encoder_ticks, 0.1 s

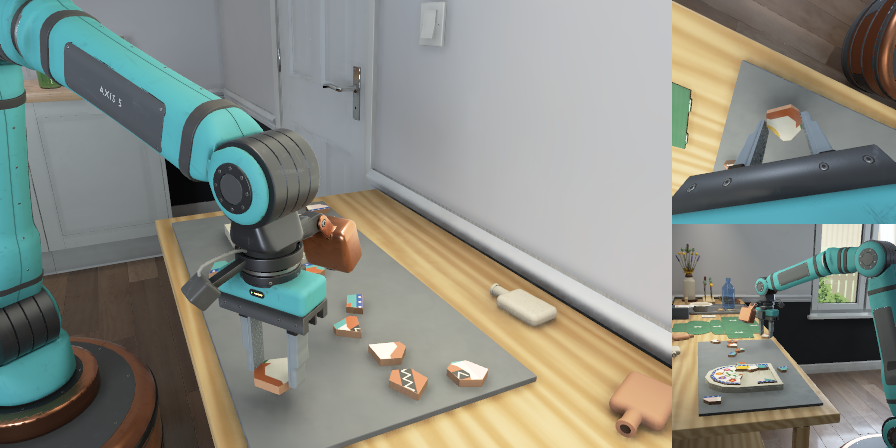R joints 83 13 96 0 70 -95, 147 -710 839, 0 0 -100, -21 98 0, 46. Camera -158 -1074 1204, 69 62 -38, 67 -75 0
2994,2198,3146,2049,2846,965,46

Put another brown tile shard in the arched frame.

2945,2159,3181,2049,2851,1129,42
